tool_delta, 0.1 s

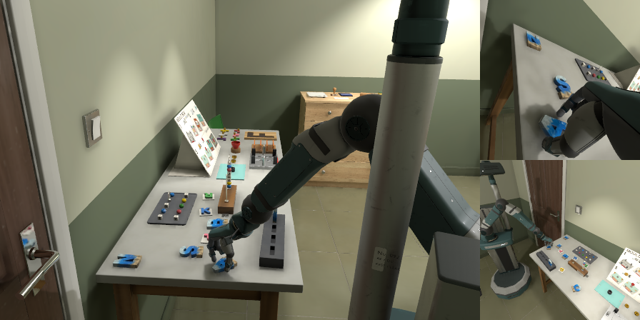R -45 613 835, -3 100 -3, -67 0 75, 25, tips 15 19 124, 15 74 125, 6 43 74. Base. Camera 635, 1 35 94, 100 -2 0

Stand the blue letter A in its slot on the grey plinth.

R500500508500500500501t500500500i500500500m500500500 B500500500
